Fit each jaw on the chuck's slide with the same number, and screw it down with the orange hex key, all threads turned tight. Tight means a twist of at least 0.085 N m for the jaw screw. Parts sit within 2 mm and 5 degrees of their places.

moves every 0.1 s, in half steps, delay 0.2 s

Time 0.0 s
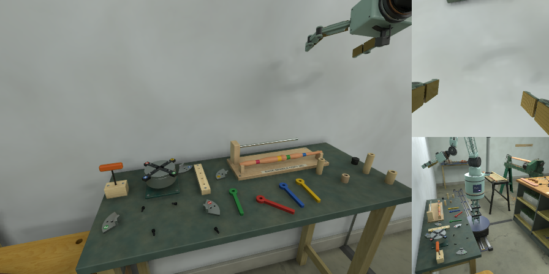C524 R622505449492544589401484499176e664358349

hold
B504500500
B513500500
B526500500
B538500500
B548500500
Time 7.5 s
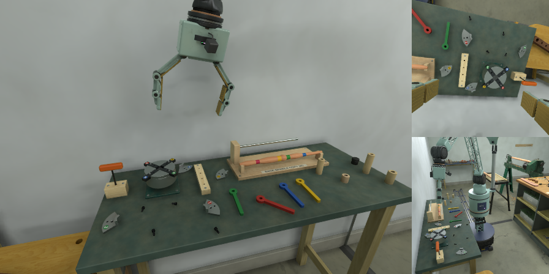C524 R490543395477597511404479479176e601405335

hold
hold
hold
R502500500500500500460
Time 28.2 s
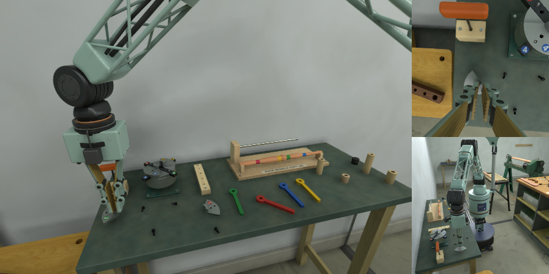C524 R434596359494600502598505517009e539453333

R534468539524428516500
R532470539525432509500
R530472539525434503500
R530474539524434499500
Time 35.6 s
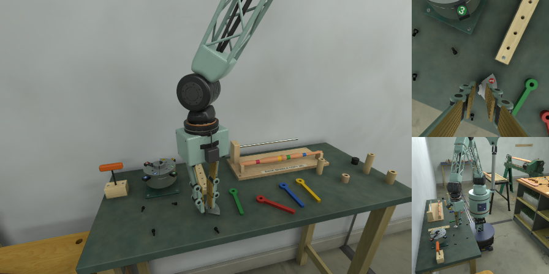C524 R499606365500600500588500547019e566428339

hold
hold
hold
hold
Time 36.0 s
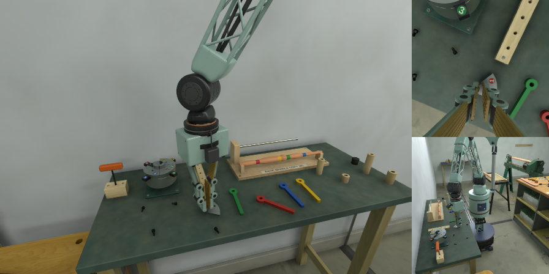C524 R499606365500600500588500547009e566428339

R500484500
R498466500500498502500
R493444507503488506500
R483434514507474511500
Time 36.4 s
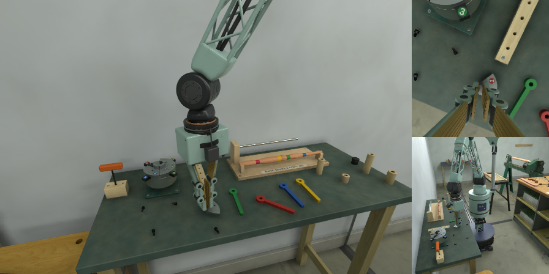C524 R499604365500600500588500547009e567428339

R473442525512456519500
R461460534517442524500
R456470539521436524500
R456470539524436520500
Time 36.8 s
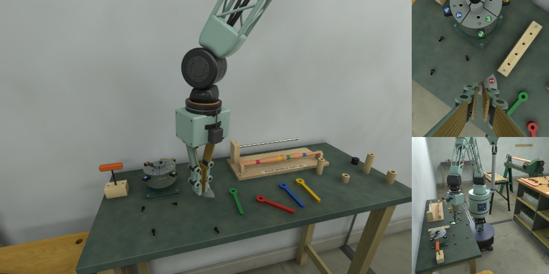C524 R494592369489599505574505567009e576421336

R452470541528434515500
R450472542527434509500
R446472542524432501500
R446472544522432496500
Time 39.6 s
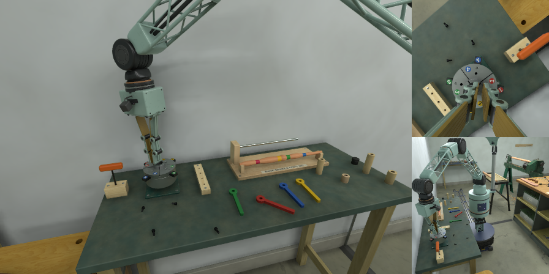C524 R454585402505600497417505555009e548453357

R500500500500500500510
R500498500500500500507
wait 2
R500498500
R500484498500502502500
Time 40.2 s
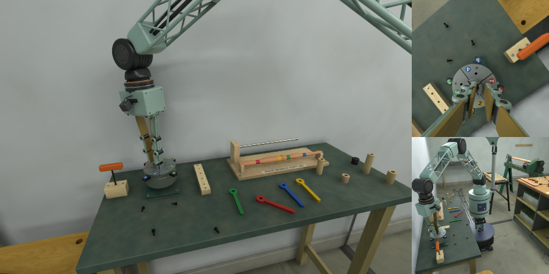C524 R454584402505600497417506555017e548453357

R501470494502508504503
R504468477505530513500
R504480459509556523500
R507490449507570527500
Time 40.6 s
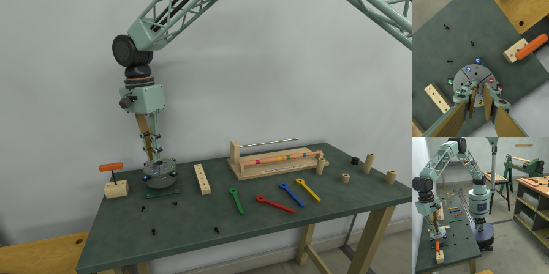C524 R454581401503600497418504557016e549450356

R504500447503572530500
R503508449499570530500
R503508453495568527500
R502510460490566523500
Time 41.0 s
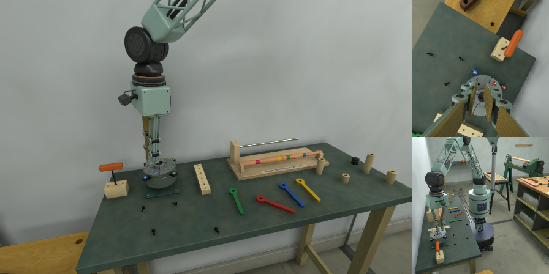C524 R455579392485599505454488588019e561435346

R500514464486564520500
R500514466484566518500
R497518470479566514500
R495520472477566509500
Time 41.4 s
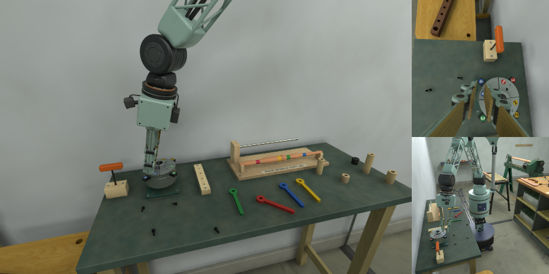C524 R455581383471595512504489599019e566428339

R494522479476568505500
R490522481476568501500
R488524485475568495500
R487526489475570491500
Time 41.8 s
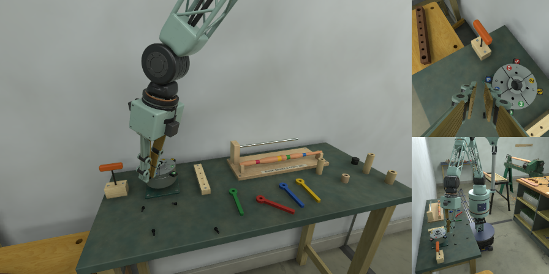C524 R454586377469594512552506585019e565429336

R485530494474574487500
R486534498476574482500
R484540500480572478500
R484542500484568478500
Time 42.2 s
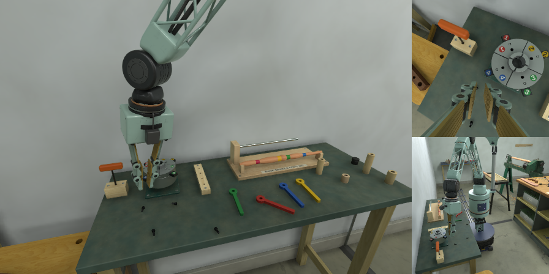C524 R452591374481598508589514545019e556436337

R488542499490548483500
R494534501495528490500
R498520500
hold
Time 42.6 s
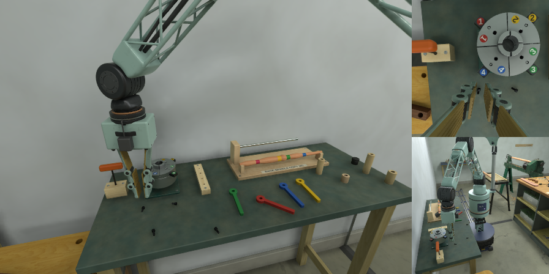C524 R448600374499600501600501498019e543450341

R502500500500500502500
R500498500
hold
R500502500
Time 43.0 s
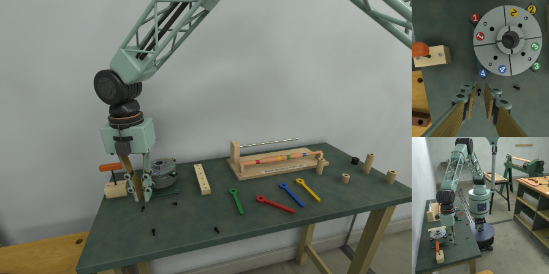C524 R448602374500600500600500492019e542453342

R500508500
R500518498
R500524498
R500528498500502500500
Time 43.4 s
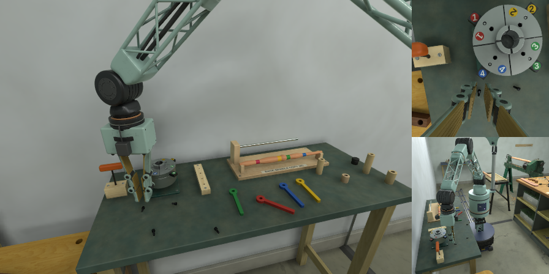C524 R448603374500600500600500492019e542453342

R500528498
R500522498
R500512500
hold
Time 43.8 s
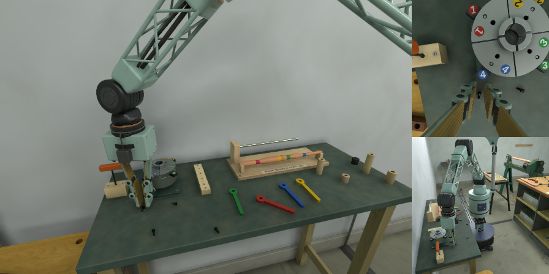C524 R448608374500600500600500491019e539455343

hold
R500500500500500500489
hold
hold
hold
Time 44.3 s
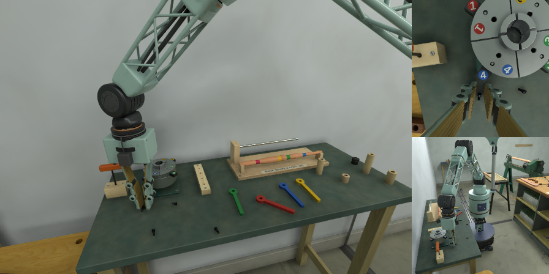C524 R448610374500600500600500491019e539456343

hold
hold
R500486500
R504468498500502502500
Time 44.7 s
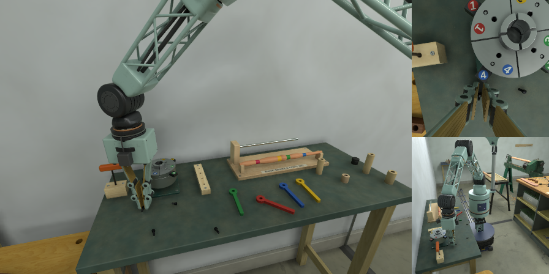C524 R448610374500600500600500491009e539456343

R521446494507508507500
R541436490515514512500
R557428492522520518500
R567430503524526518500
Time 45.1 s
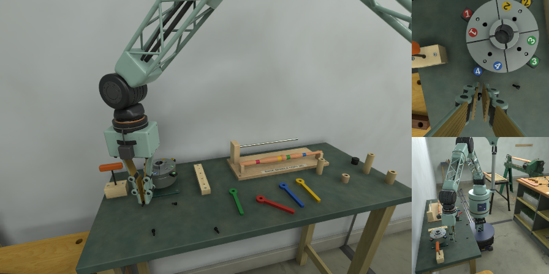C524 R451602373496600503599504487009e543450341

R564436531521528512500
R553444561516528502500
R539458586511526493500
R527468598506524485500
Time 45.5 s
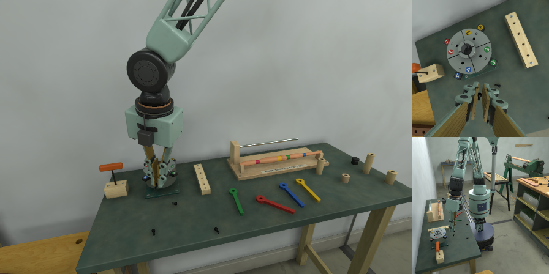C524 R464588376486597521594520471009e561431332

R517480607504522481500
R514488611504520479500
R510496610504518479500
R507508608504516479500
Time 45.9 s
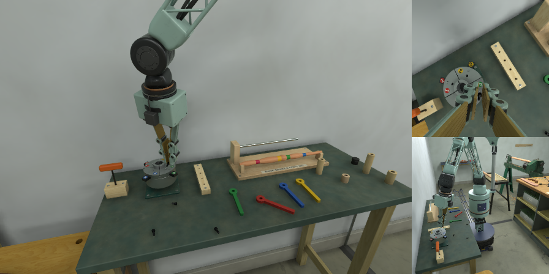C524 R470581397498597525589513456009e563431339

R504532596504514481500
R504548576504512485500
R500550542505506491500
R499538514
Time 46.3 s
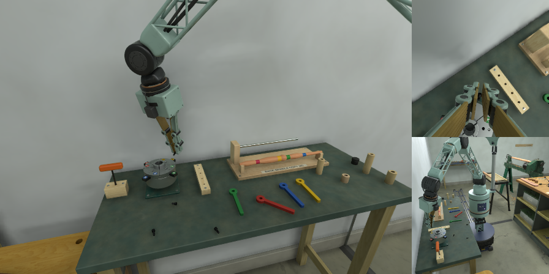C524 R472584418514596524584501446009e554443352

R495520494
R493510487
R490498485498500502500
R491494489493500507500
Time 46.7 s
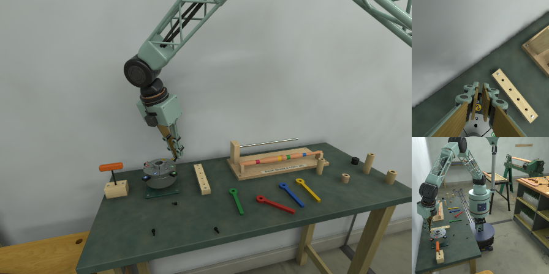C524 R472591420517595525584500445009e549450355

R491496489487500509500
R491498489485500510500
R493500493485500510500
R493500493489500507500
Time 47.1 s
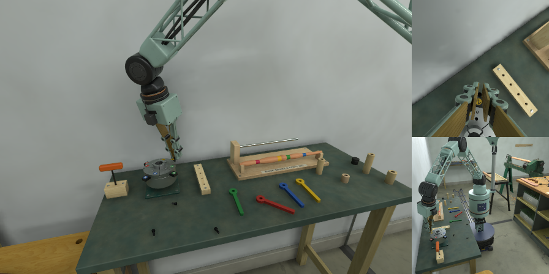C524 R470590418513597520583500445009e550449356

R493498493494500505500
hold
R495498494
hold
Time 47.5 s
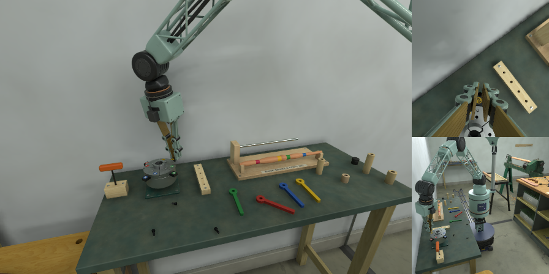C524 R470591418509599514583500445009e553448358

R495498494
R500498502500500500500
R505494510504500498500
R503478506509500493500
R498462498517500488500
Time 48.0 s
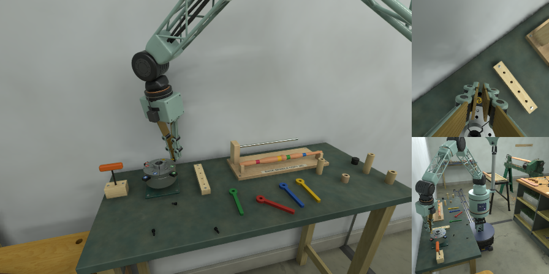C524 R470590418510598515583500445009e553448358

R486460479523500486500
R478468466523500486500
R471482455519500488500
R469492453515500490500
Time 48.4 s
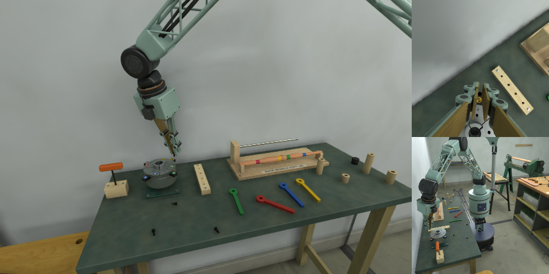C524 R470584417516595525583500445009e550447353

R476500462
R485504475
R493502491
hold
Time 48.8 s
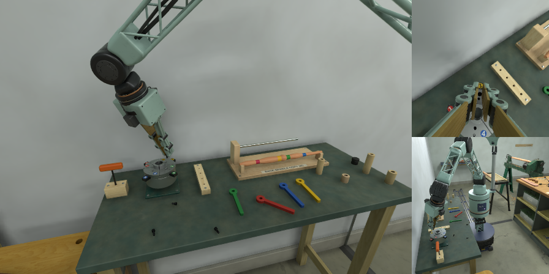C524 R464582408522591535583500445009e544451344

hold
hold
hold
R502506500
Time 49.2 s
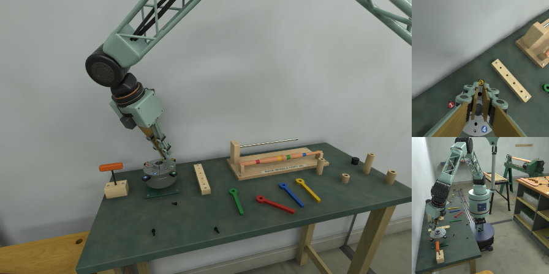C524 R463582407523591535583500445009e543451343

R500510500
R500512500
R500510500
R500510500
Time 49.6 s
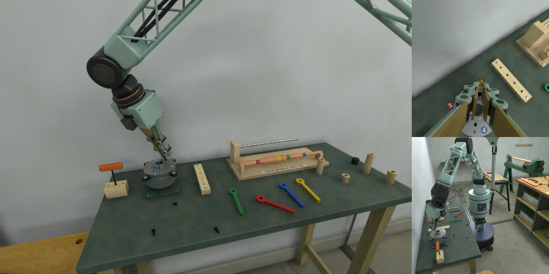C524 R463583407523591534583500445009e543452343

R498508500
R500508500
R500506500
hold
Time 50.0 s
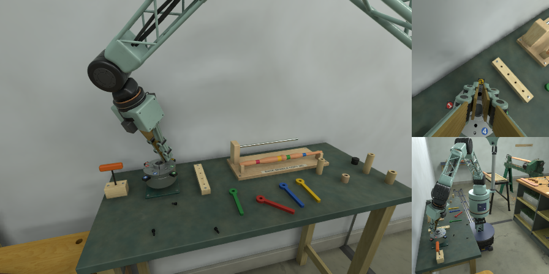C524 R463585407523591534583500445009e542452343

hold
R500500500
hold
R500500500500500500507
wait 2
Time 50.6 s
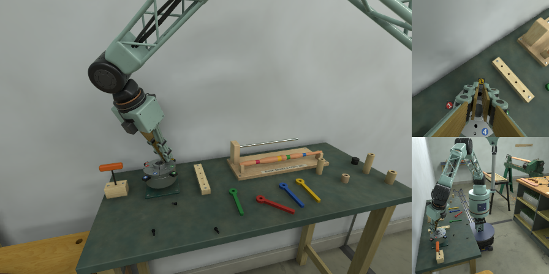C524 R463586407523591534583500445009e542453344

hold
R500498500
R500484498
R503470492500504504503
R514470462502516520500
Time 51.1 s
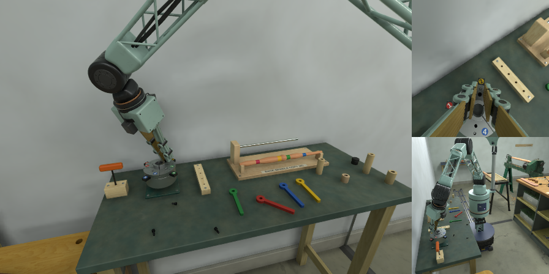C524 R463586407523591534583500445016e542453343

R527482433502530538500
R537498414499540548500
R537514412493546551500
R535530414485554546500
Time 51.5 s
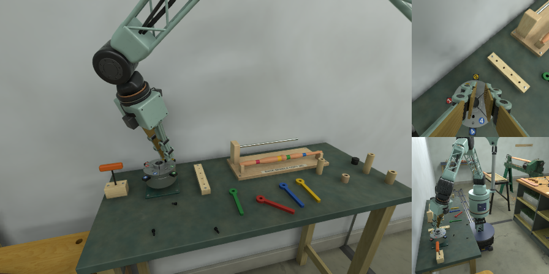C524 R466581399514593534576513436019e550442339

R534536420476560539500
R530546439469566525500
R525550455461568510500
R515554472458566498500
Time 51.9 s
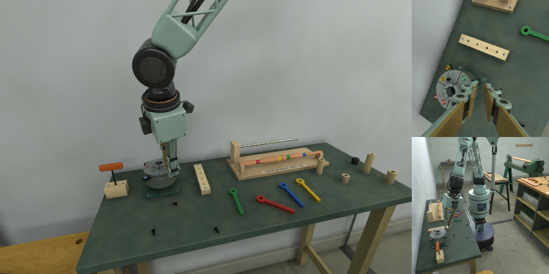C524 R473586381493596527538528412019e564428332

R510552483461558490500
R505548493473536491500
R504540498487514495500
R502522500496504498500
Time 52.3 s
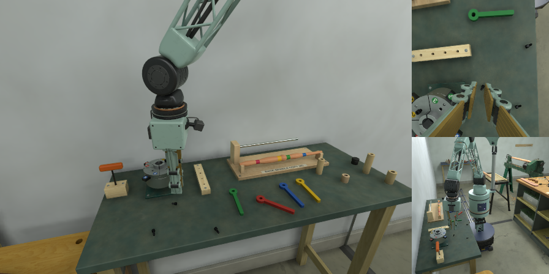C524 R477597374498600506492505401019e561433339

hold
hold
hold
R500504498
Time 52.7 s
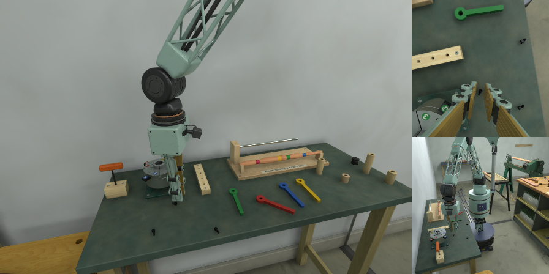C524 R477602374500600500485500401019e557437342

R500510498
R500518498500502500500
R500524498500504500500
R500528498
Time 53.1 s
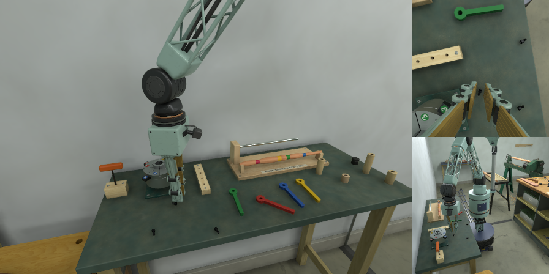C524 R477603374500600500485500401019e557437342

R500528498500504500500
R500520498
R500510500
R500504500
